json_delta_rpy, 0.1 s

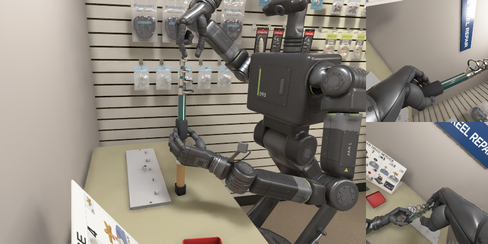R 441 38 1271, 0 8 -100, 100 1 0, 13, tips 15 27 124, 15 67 125, 7 43 74, -10 40 66, -21 39 60. L 466 31 1031, 2 -91 40, -100 -3 -1, 28, tips 15 -22 125, 21 -64 126, 4 -65 125, -12 -64 122, -28 -61 109. Base. Camera 750 646 1285, -40 -86 -31, -91 42 2

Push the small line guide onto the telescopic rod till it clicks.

{"right": {"position": {"x": 0.2, "y": -0.3, "z": -2.6}}, "left": {"grip": 0.13}}
